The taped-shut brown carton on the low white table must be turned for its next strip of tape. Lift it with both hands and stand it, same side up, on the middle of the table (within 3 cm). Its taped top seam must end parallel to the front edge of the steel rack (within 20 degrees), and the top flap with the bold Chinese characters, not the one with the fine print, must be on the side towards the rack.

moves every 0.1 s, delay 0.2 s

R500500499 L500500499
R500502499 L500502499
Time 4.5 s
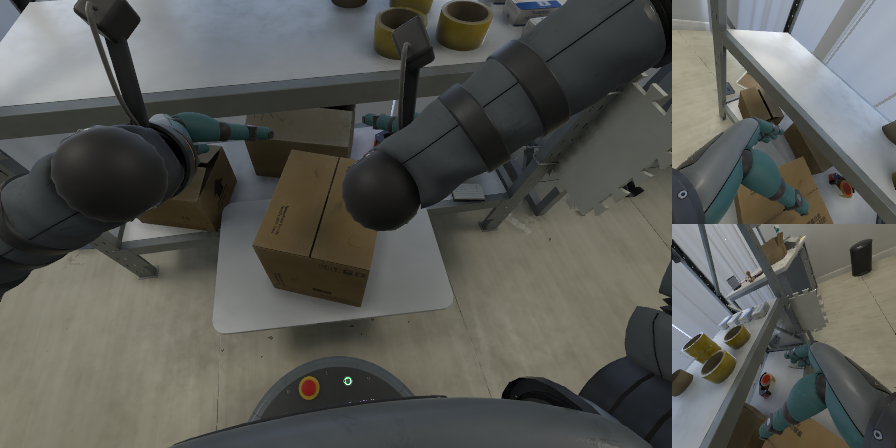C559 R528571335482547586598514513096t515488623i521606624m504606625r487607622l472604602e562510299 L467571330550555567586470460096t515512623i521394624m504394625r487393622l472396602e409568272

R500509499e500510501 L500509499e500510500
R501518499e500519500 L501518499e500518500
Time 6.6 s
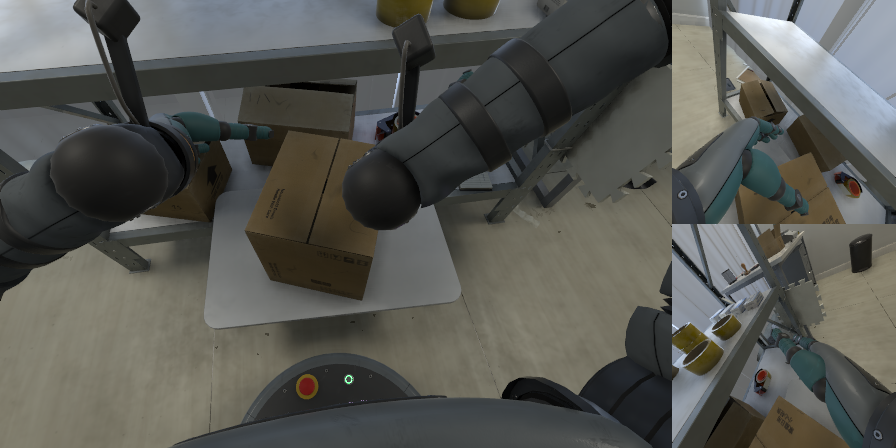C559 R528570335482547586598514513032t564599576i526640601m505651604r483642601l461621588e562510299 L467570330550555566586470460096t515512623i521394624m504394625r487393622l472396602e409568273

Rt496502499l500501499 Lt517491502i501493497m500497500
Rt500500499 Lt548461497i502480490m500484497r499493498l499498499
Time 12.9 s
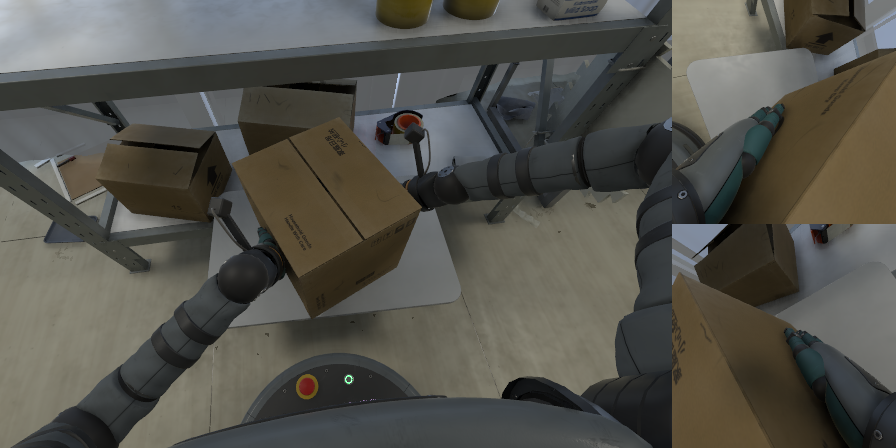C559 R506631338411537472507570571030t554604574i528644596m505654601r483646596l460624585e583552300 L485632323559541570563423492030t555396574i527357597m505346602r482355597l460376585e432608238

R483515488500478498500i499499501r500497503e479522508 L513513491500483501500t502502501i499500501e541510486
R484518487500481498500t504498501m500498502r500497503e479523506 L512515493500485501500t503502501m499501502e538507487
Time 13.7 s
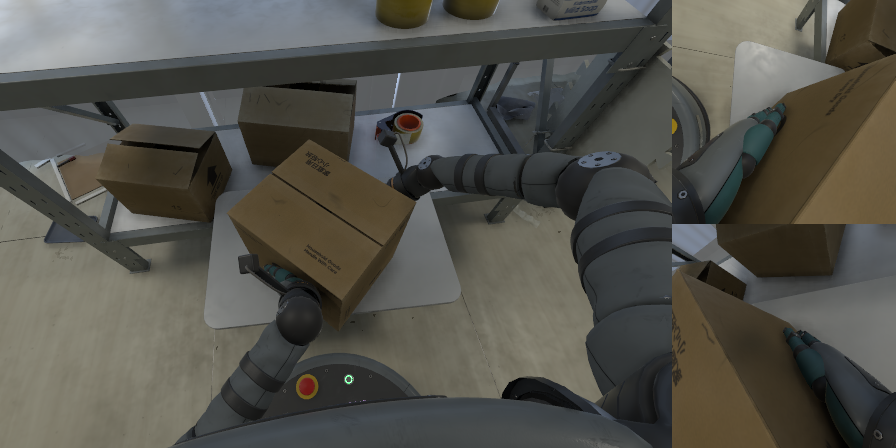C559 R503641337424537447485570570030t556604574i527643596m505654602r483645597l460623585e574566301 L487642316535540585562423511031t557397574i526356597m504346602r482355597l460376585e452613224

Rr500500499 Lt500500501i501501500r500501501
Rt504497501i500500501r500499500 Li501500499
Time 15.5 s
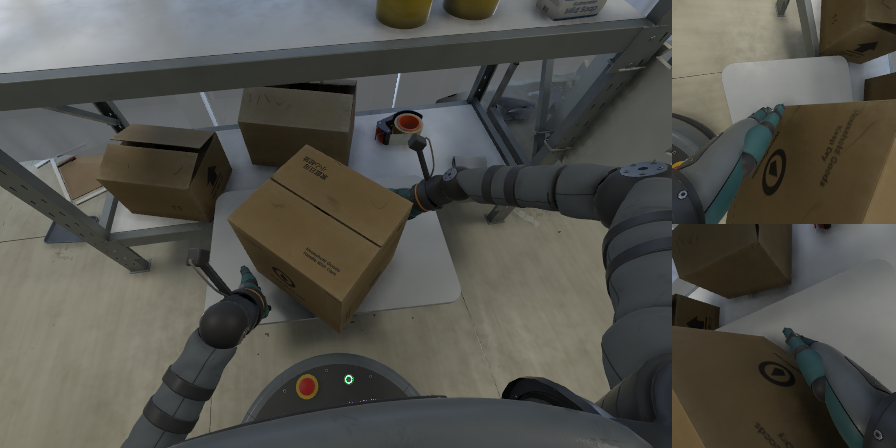C559 R517644341412540472512573567027t556604574i526640601m504651605r482646597l460623585e586563296 L473644312564543564560420494029t556396574i527357597m504347602r482355597l460376585e432608218

R518500484498518499500 L482500515498519499500
R515499482498518500500 L484500517498519499500
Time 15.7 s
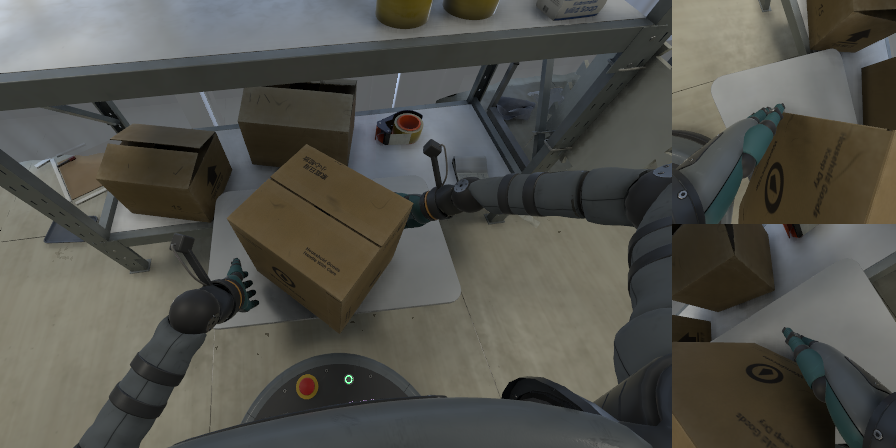C559 R522644339410540484521574564027t556604575i526640601m504651605r482644598l460623585e590560293 L468644314573543554558419487030t555396574i527357597m504347602r482355597l460376585e423604222

R511499480499518500500 L488499519499518500500m500500499
R508499478500519500500 L491499521500518501500m500501500
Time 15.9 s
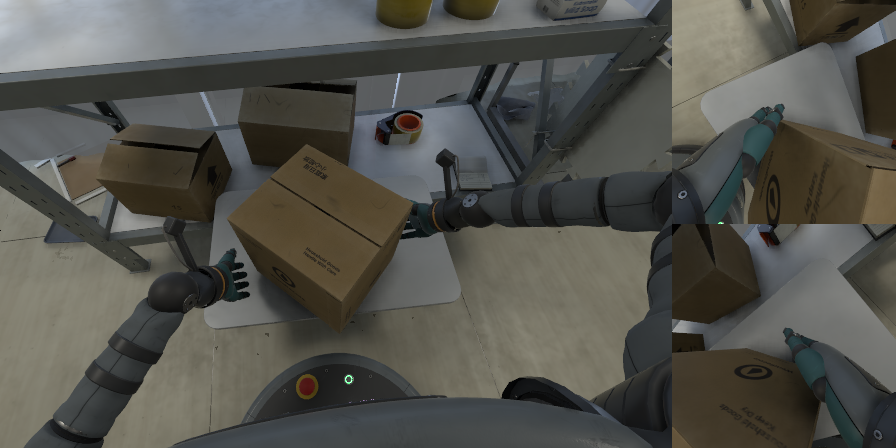C559 R525644335408540496530575559027t555604574i526640601m504651605r482645598l460623585e593557291 L465644317580543542555419480030t555396574i527357597m504346602r482355597l460376585e417601229

R504499477500519500500e507499493 L495500521501519500500
R501500477500518500500e508509489 L498500521502519500500
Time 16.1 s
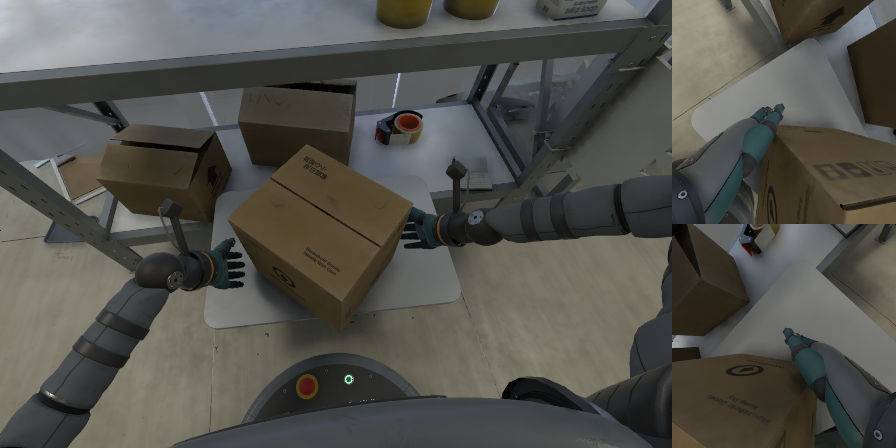C559 R527644331409540510539575554027t555604574i526640601m504651605r482645598l460623585e595555290 L463644322585544531552419473030t555396574i527357597m504347602r482355597l460376585e415599236

R497501476500518500500e507515488 L502499522503519500500
R494500478501518501500e503520490 L506498521503519500500
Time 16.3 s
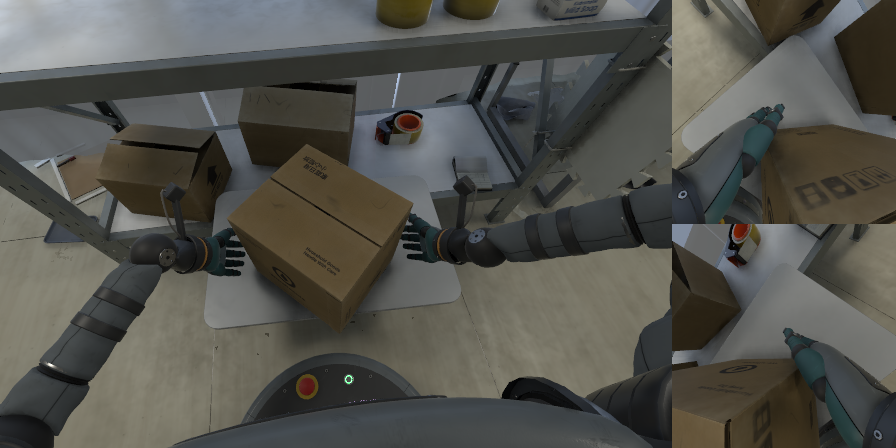C559 R528644326411541522546575548027t555604574i526640601m504651605r482645598l460623585e597556288 L463644326588543519547419464029t555396574i527357597m504347602r482355597l460376585e415598242

R491500479502518500500e497523495 L510499519503518500500
R488499481502518500500 L512500518504518500500
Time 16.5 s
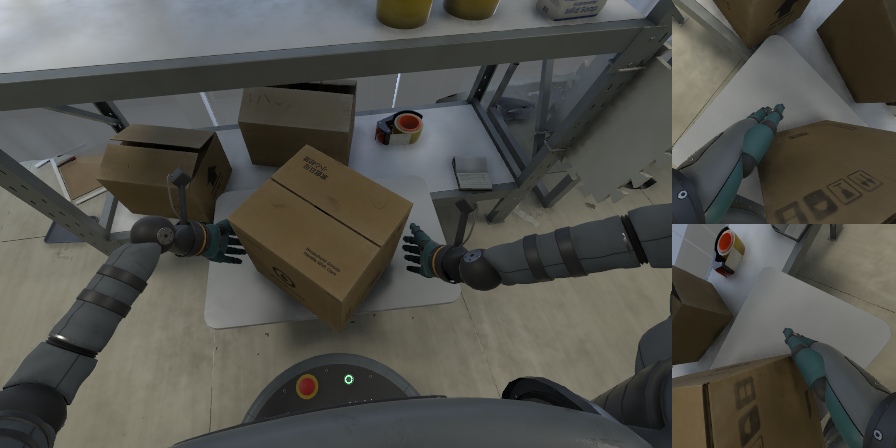C559 R527644322415540534552575541027t555604574i526640601m504651605r482645598l460623585e598561285 L464644330591542506540420456029t555396574i527357597m504347602r482355597l460376585e417597250

R484499483502518500500 L515500516505518500500
R482500486503518500500 L517499514506518499500
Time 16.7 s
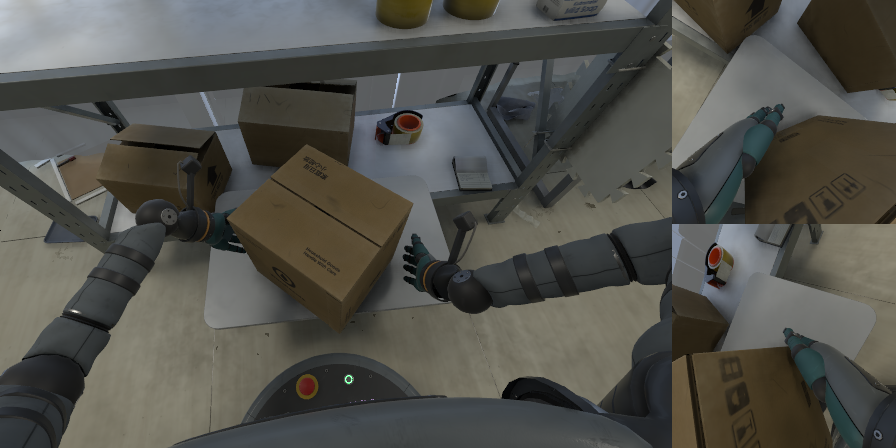C559 R524644318421540546558574535027t555604574i526640601m504651605r482645598l460623585e596566285 L466644334591541495533421449029t555396574i527357597m504347602r482355597l460376585e420596257

R480500488503518499500 L518500511506518498500
R480499490502517499500 L519500508505517498500
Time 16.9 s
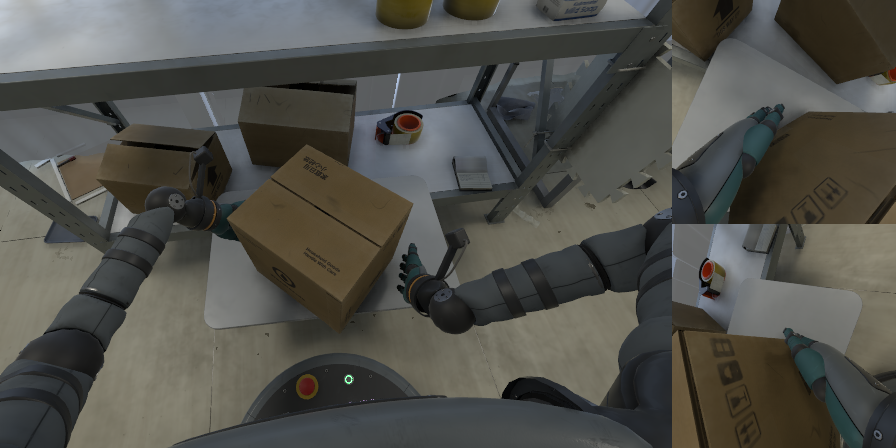C559 R521644315428539557562573528027t555604574i526640601m504651605r482645598l460623585e590572287 L470644337590541484525423442029t555396574i527357597m504347602r482355597l460376585e424594263

R483499493502515499500 L517499505504514498500
R487500496502511499500 L513499502503510499500
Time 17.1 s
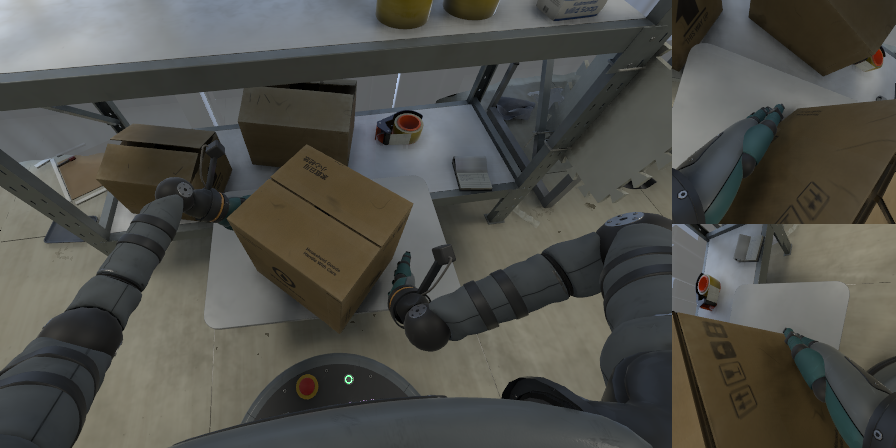C559 R517644313437539567566572520027t555604574i526641601m504651605r482645598l460623585e583579289 L474644339588540474515425436029t555396574i527357597m504347602r482355597l460376585e429593269

L506500500
L501499500501501500500
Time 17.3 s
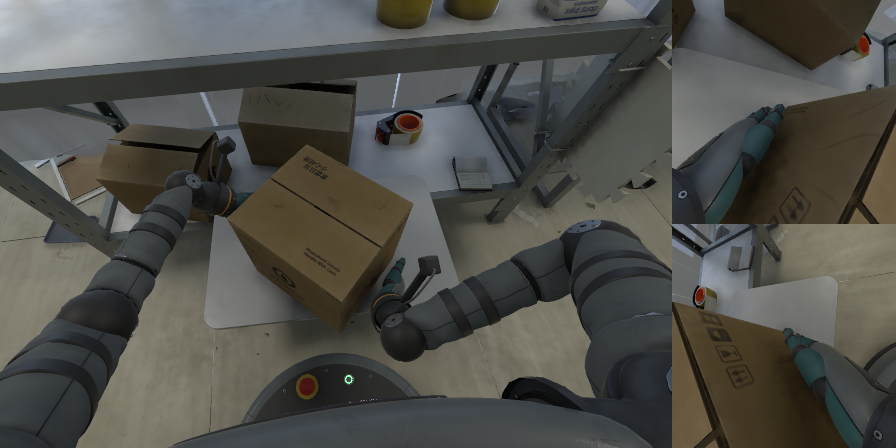C559 R514644313443539573568571515027t555604574i526641601m504651605r482645598l460623585e578584290 L477644339586539468509426433029t555396574i527357597m504347602r482355597l460376585e432591273

R500499500 L500500499
hold
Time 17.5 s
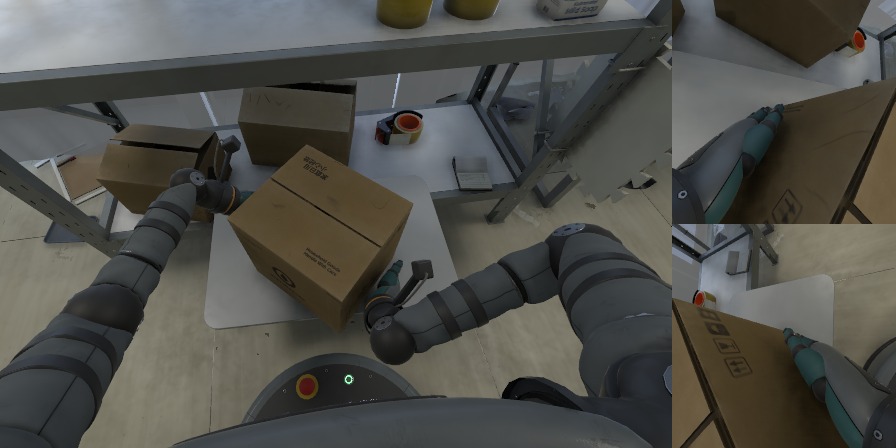C559 R514644313444539573569571515027t555604574i526641601m504651605r482645598l460623585e577584290 L478644339586540467508426433029t555396574i527357597m504347602r482355597l460376585e433591273

R497500501 L502500497
R489500505500501500500 L507500493
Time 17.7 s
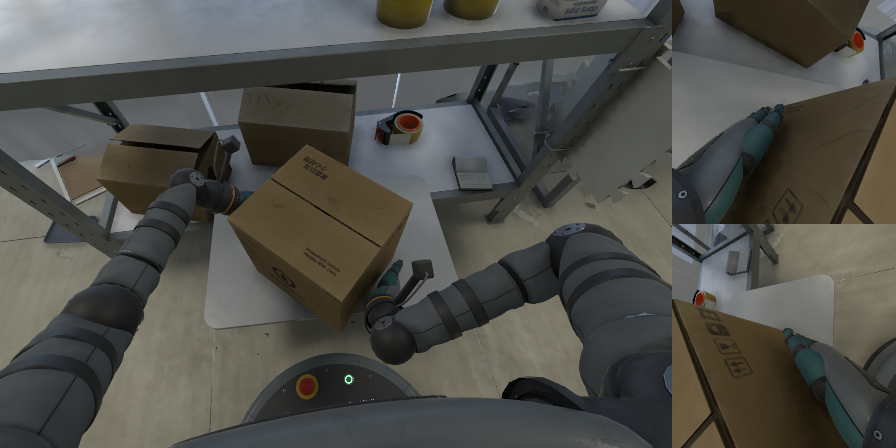C559 R513644313444539573568571515027t555604574i526641601m504651605r482645598l460623585e577584290 L478644339586540467508426433029t555396574i527357597m504347602r482355597l460376585e433591273

R483500509 L512500489500501500500
R486500509 L511499490
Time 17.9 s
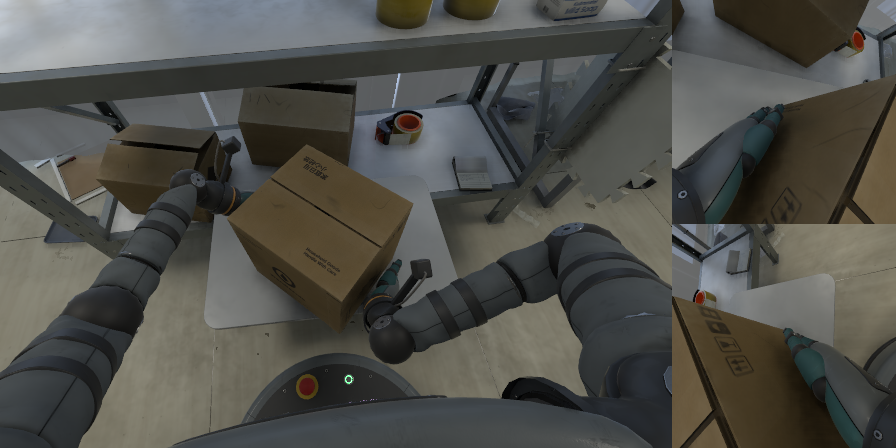C559 R511644314444538573568571515027t555604574i526641601m504651605r482645598l460623585e575585291 L479644338586540467508426433029t555396574i527357597m504347602r482355597l460376585e432592271

R490499507 L509499492
R491498506t499501500i501502497m500502497 L510499492t502500500
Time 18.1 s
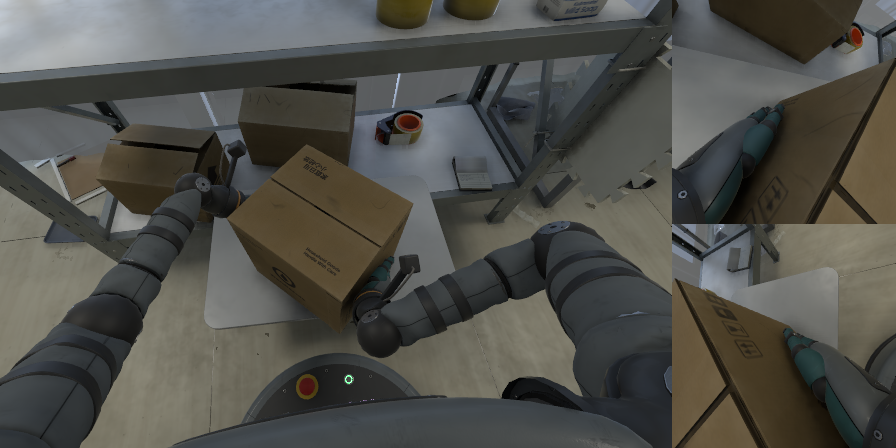C559 R509644315445539574569571514028t555604574i526641600m504651605r482645598l460623585e573585291 L481644336585540466508426433029t555396574i527357597m504347602r482355597l460376585e432593270

R491496507i501502497 L511497492t502501501m500501501
R492489508501499501500t499500500i501502497m500502497 L511491493500501500500t500500501m500501502
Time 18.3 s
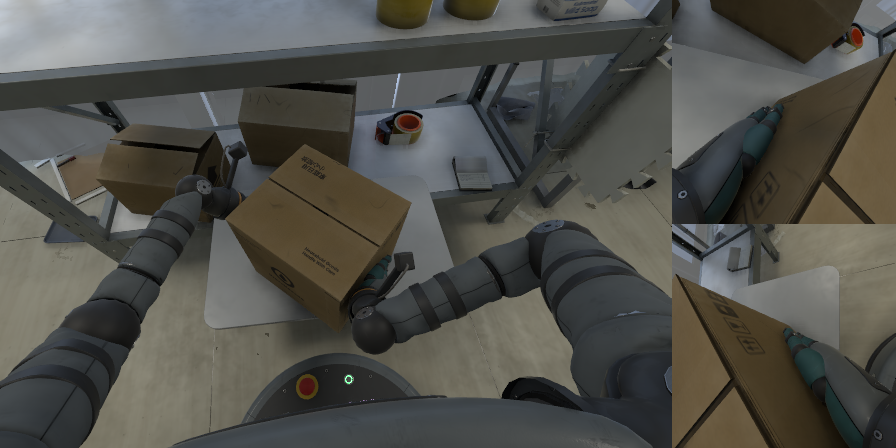C559 R508644316445539574569571514028t555604574i526642599m504652604r482645598l460623585e572585292 L481644336586540468509426433029t555396574i527356596m504347601r482355597l460376585e431594269

R494481511501497501500t499500500i501502497m500502497 L510483494500499500500t500501502
R497473517500492500500i501501497m501501497 L509476494500494500500i501501502r500501501
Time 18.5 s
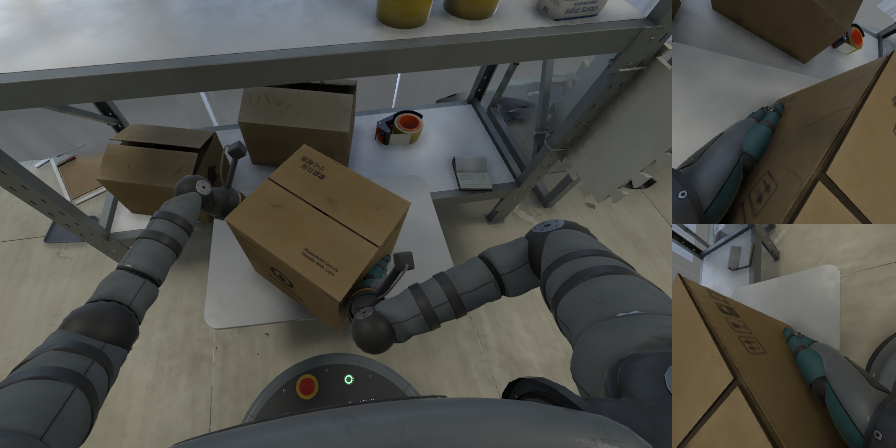C559 R507643316444538574569571515028t555604574i526643598m504653603r482645598l460623585e572585292 L482642335586540468510426433030t555395573i526356595m504346601r482354596l460376585e430594268

R498471523500486500500i501501497m500501497 L508474495500489500500t502502502
R499476526500484500500t501500501i501501496m500501496 L508480496501486500500i501502502m501501502r500501502
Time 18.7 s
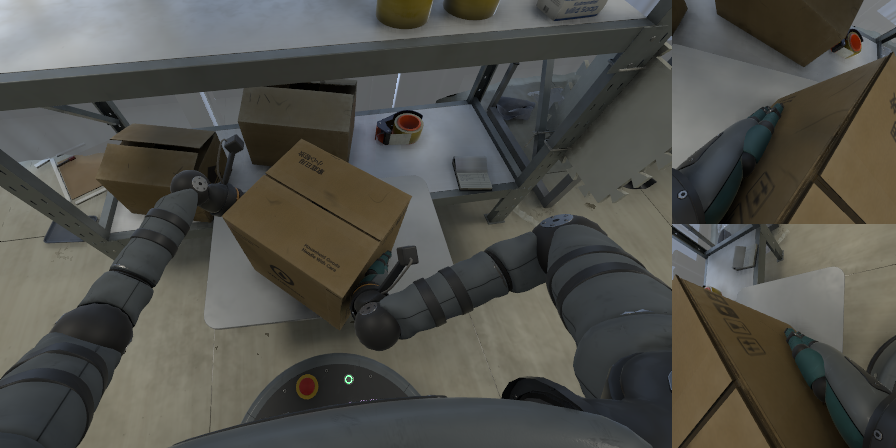C559 R508638318440538571567572518028t553605574i527643598m505653603r482645598l460623585e575581293 L481637336588540473514426434030t555395573i526356596m504346601r482354597l460376585e428594266

R498482526500483499500 L509486497501486500500t501502502
R498488526500483499500t502499501i500499498m500499498 L510491497501486499500m501502502r500501501
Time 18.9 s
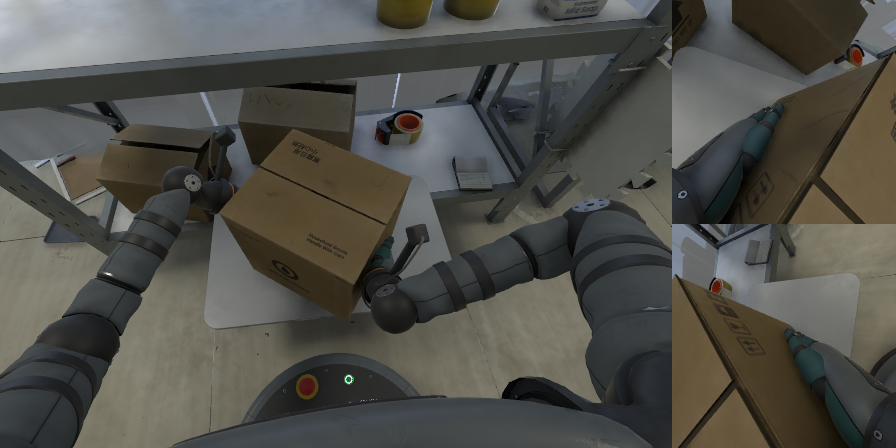C559 R509633322432537563564572526030t554605574i527644596m505654602r482645597l460623585e582573294 L480632337590540484522426436030t555395574i527356596m504346601r482354597l460376585e425595263

R497493525499482499500t498500501i500499501m500500501 L511495497501485499500m501503503r500503503
R496498524499482499500t497500501i499501501m500498503 L512498497501485500500i500501502r500501500
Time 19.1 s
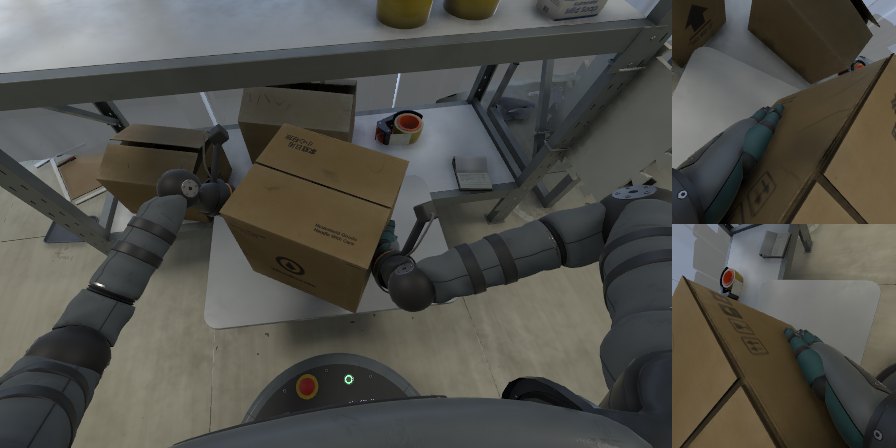C559 R510631327425537555561572534029t555605574i527644595m505653600r482645597l460623585e587568293 L480630338592540495529426440030t554396574i527356596m505346601r482355597l460376585e423596260

R494501524500482499500t500499501m500498504 L512501498501485500500t501501502i500501502m500501501
R493505523500482498500t505498501i499499502m500501500 L513505499501486499500
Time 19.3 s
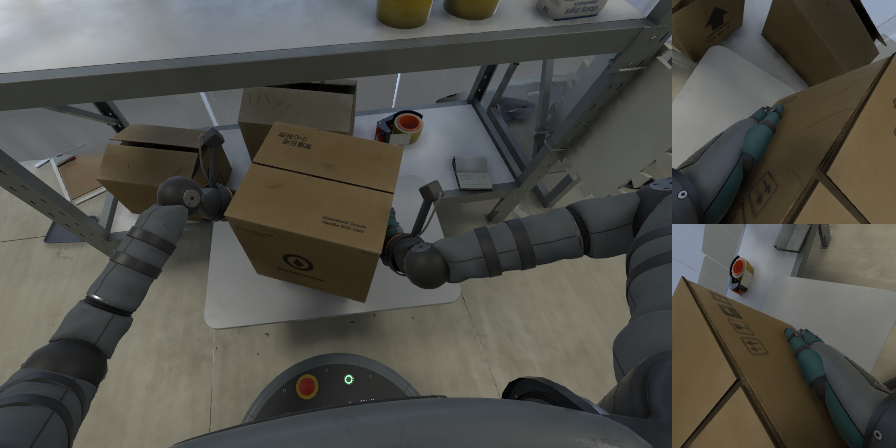C559 R511631332419537545556572542028t552605574i527644595m505654601r483645597l460623585e591563292 L479630338591541507537426444029t554396574i527356597m505347602r483356599l460376585e423598257

R492509522500482498500i500499502m499501500 L514509499501486499500t502502502i500501500r499500498e511511491
R491513521500482499500t506497501i500499501m499499501 L515514500501485499500r500499497e515512491
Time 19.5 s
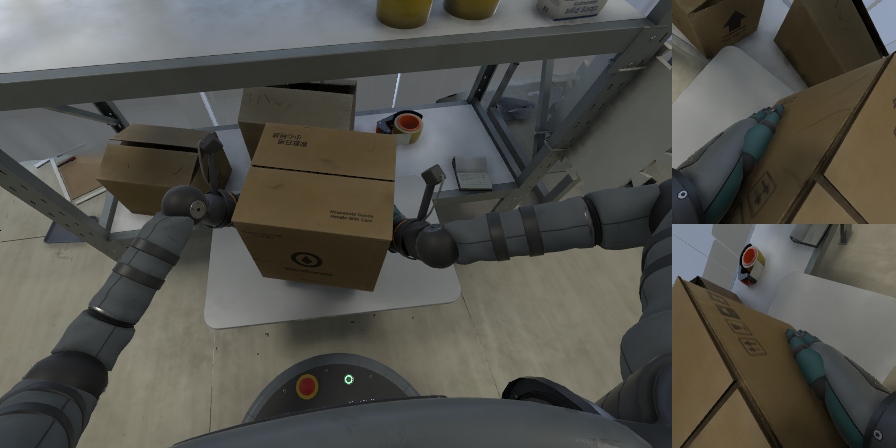C559 R512632336414537534550572548029t552605574i527644596m505654601r483645597l460623585e592560292 L479632339590540518544426449029t554396575i527356597m505347602r482356599l460376585e424600254

R491517518499483499500r500499501e478495519 L515518500501486499500t503502501m499501501r500499497
R490518511499488499500e478500517 L514518500501491500500i500501502r499499497
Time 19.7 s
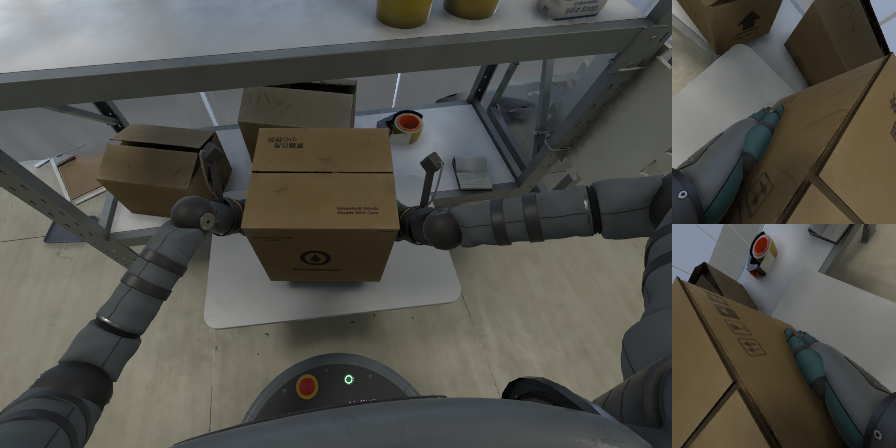C559 R512635341410537523544572554030t555604574i527644596m504654601r483645597l460623585e590560293 L480635340587540529550426454029t554396575i527357597m505347602r483356599l460376585e426602251

R488515504500493499500t504498501l499500500e482505512 L512515500501496500500i499502503r499499496
R488508498500496499500t503498501r499498502e487504508 L511508499i499501502r499499495
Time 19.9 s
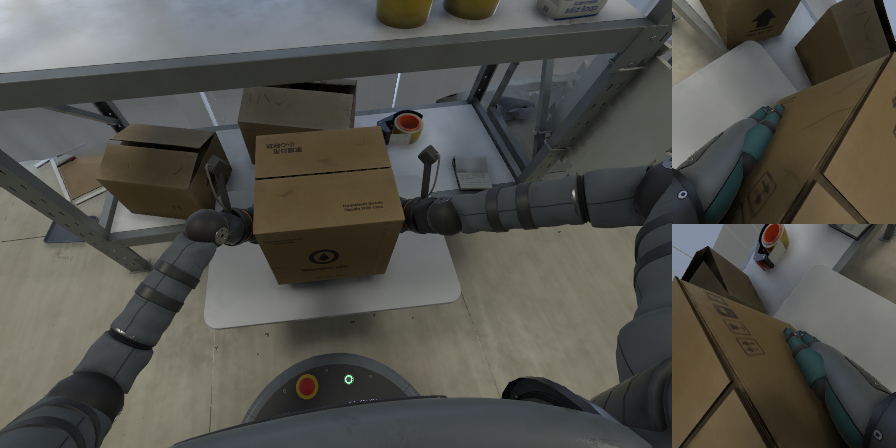C559 R513639345409537516539572557030t555604574i527644596m505654601r483645597l460623585e587560296 L480639340584540537553426459029t555396574i527357597m504347602r483356599l460376585e429604249

Rt503498501i500499501e491500506 Li499501501m499500500r500499497
Rl500499500 Lt503502501r500501501
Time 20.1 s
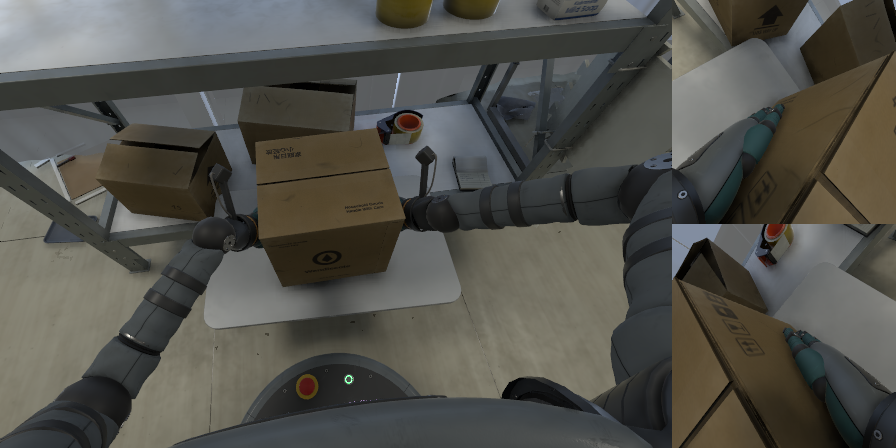C559 R512642345408537514538572558030t556604574i527644596m504654601r483645597l460623585e586561296 L480642340583540539554426459029t555396574i527357597m504347602r482356597l460376585e430605248

Rt503499501 L511498500500502500500r500501503
Rt502499501i500499501m500499502 Lr500502504
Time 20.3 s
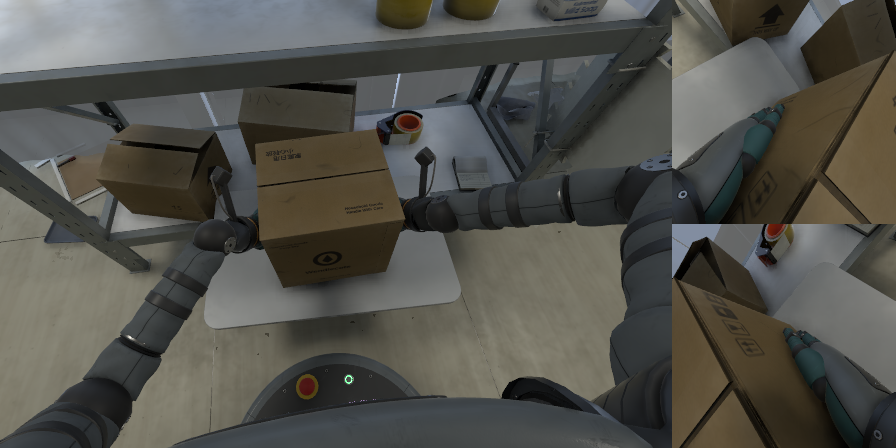C559 R512642345408538514538572558030t556603575i527643596m504654601r483645597l460623585e586561296 L480642340583539539554426459030t555396574i527357597m504347602r482355595l460376585e430605248

Ri500499502 L511498500t501501502m500501500r500500501
Rt503498501m500499501r500499502
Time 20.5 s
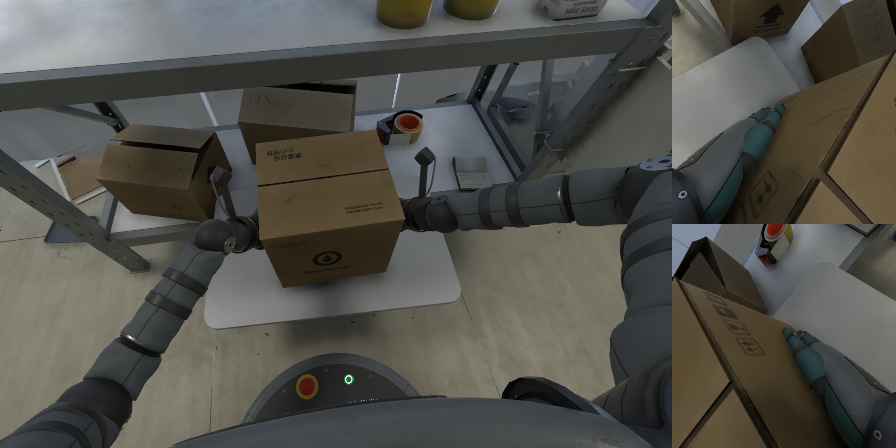C559 R512642345408538514538572558030t558603574i527643597m504654602r482645597l460622585e586561296 L480642340583539539554426460030t556396574i527357597m504347602r482355597l460376585e430605248

R488501495i500499501m500498502 L511499500t502501501
R488504495t502499500i500500501l500501499 L511503500i500501501m501500501
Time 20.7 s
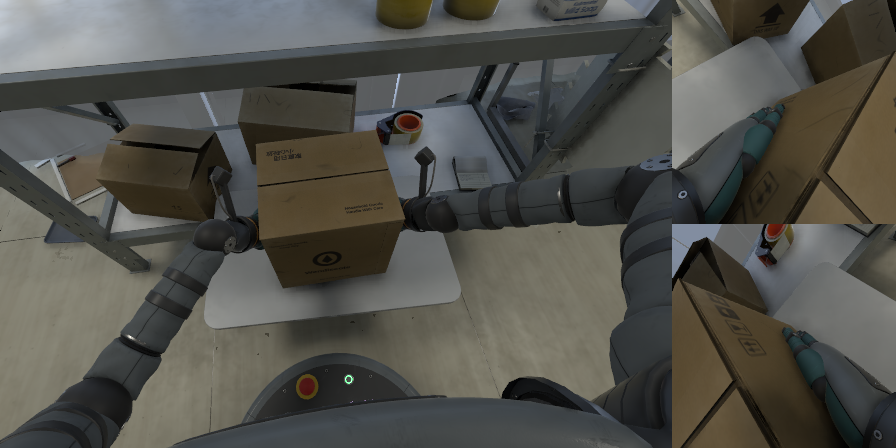C559 R512642345408538514539572558031t557603575i527644597m504654602r482645597l460623585e586561296 L480642340583539539554426460029t555396575i526357597m504347602r482356598l460376585e430605248

R491506496t500500501m500499500r500498502l500500501 L509505500t503502501
R499503498t499500500 L500503498t503502502i501501501m501500500
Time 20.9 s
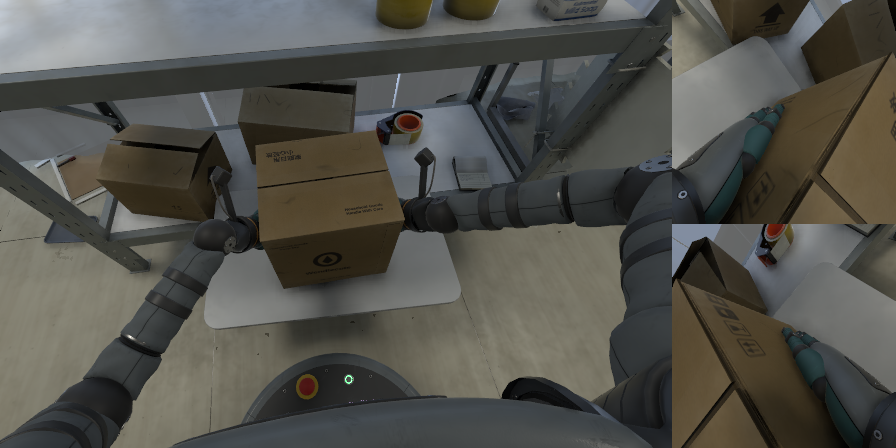C559 R512643345408538514539571558031t558603575i527644597m505654602r482645597l460623584e586562296 L480643340583539538554426460029t555396574i526357597m504347602r482356598l460376585e430605248

R511500499 L488499496
R527497502t501500500r501499501 L472496495t501501501
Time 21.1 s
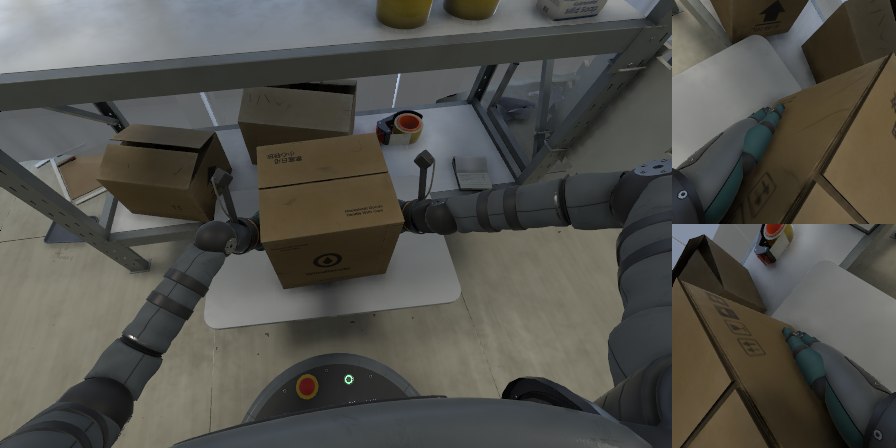C559 R513643345408537513538572559030t558603575i527644597m505653602r482645598l460623585e586563296 L480644340584539538553426459030t557397575i526357597m505347602r482355598l460376585e429605248

R540494505t499501500i500500499m500501500r501501499 L460493493t499499499i500500499
R544489503t499501500 L457490490t498498499i500499499
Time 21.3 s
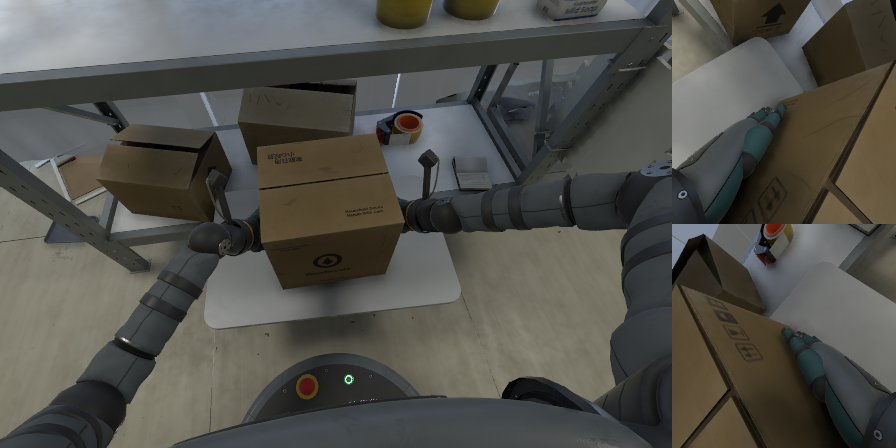C559 R518643346408538513537572559030t558603575i527643598m505653602r482643599l460623585e589561294 L474643339584539537553426459031t558398576i527357598m505347602r482356598l460376585e426603246

R542487499t498501500 L460487488
R534487497 L468487488t500500499
